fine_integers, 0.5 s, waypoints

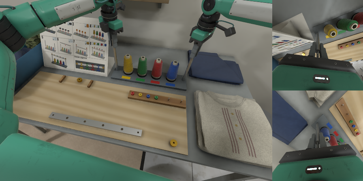R 695 -96 190, 0 1 -100, -86 51 0, 14. L 677 295 189, 0 0 -100, -47 -88 0, 14. Base. Head 15 50. Camera 131 37 537, 62 15 -77, 25 -97 1
69459,-9649,18990,-15554,27222,87,1416,67705,29467,18932,30454,-7626,-8,1415,0,0,0,2575,8678

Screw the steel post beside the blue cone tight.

69468,-9585,18971,-16063,27013,207,2916,67811,29577,18914,30589,-6992,-26,2915,-6,4,2,2550,8661
